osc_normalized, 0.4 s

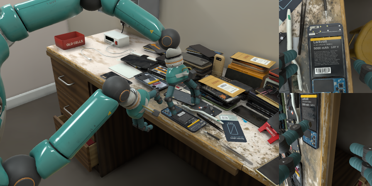R 540 266 59, 35 62 -71, -35 -61 -71, 73, tips 0 -46 146, 12 44 147, -12 44 147. L 642 335 57, 30 -21 -93, -71 -70 -7, 84, tips 0 51 146, 12 -50 147, -12 -50 147. Camera 614 -433 560, -15 84 -52, 99 17 0

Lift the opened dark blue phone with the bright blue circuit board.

[-0.004, -0.010, -0.079, 0.252, -0.150, 0.000, 0.35, 0.000, 0.108, 0.005, 0.000, -0.106, 0.000, 0.000, -0.106, 0.000, -0.005, -0.016, -0.080, -0.065, -0.076, -0.025, -0.34, 0.000, 0.000, 0.000, 0.000, 0.000, 0.000, 0.000, 0.000, 0.000]
